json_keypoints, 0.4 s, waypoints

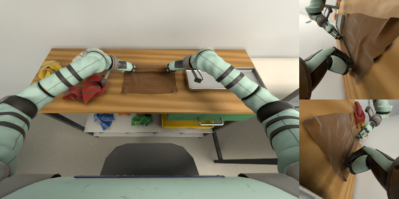R 559 -117 876, 50 3 -86, 5 100 7, 0, tips 14 36 103, 18 49 105, 4 47 104. L 557 107 874, 51 -2 -86, -7 100 -7, 0, tips 14 -37 102, 18 -48 105, 3 -46 104. Base. Head 0 55. Camera 125 0 1355, 47 0 -88, 0 -100 0
{"right": {"points": [498.9, -120.9, 979.4, 558.6, -127.1, 875.0, 559.7, -107.2, 876.4], "thumb": [14.4, 35.9, 102.7], "index": [18.2, 48.6, 105.5], "middle": [4.0, 46.9, 104.0]}, "left": {"points": [496.2, 109.5, 977.9, 556.2, 116.8, 873.8, 557.6, 96.9, 875.1], "thumb": [13.7, -37.1, 102.1], "index": [17.7, -48.4, 104.8], "middle": [3.4, -45.9, 103.6]}, "base": [0.0, 0.0, 0.000], "head": [-0.002, 0.960]}

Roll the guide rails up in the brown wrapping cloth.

{"right": {"points": [490.5, -127.9, 987.5, 549.6, -143.5, 882.5, 551.6, -105.7, 884.9], "thumb": [12.7, 25.2, 104.1], "index": [17.4, 53.1, 104.9], "middle": [3.8, 52.6, 105.2]}, "left": {"points": [488.4, 116.0, 987.8, 547.6, 132.3, 883.0, 550.3, 95.1, 885.4], "thumb": [13.0, -26.0, 104.8], "index": [17.7, -52.3, 105.5], "middle": [3.4, -52.7, 105.3]}, "base": [0.1, 0.0, 0.000], "head": [-0.004, 0.960]}
